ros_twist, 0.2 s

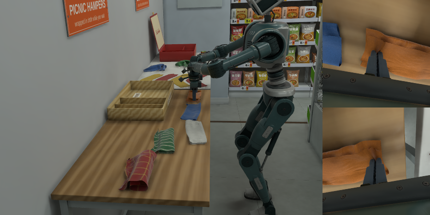R 458 -124 14, 0 1 -100, 0 -100 -1, 2. L 461 52 14, 0 -1 -100, 0 -100 1, 2. Base. Camera 361 2136 706, 14 -93 -34, -99 -13 -4

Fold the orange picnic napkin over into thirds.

right_twist: {linear: {x: 0.000, y: 0.000, z: 0.025}, angular: {x: 0.00, y: 0.00, z: 0.00}}
right_gripper: {position: 0.005}
left_twist: {linear: {x: -0.001, y: 0.001, z: 0.025}, angular: {x: 0.00, y: 0.00, z: 0.00}}
left_gripper: {position: 0.005}
cmd_vel: {linear: {x: 0.000, y: 0.000}, angular: {z: 0.00}}
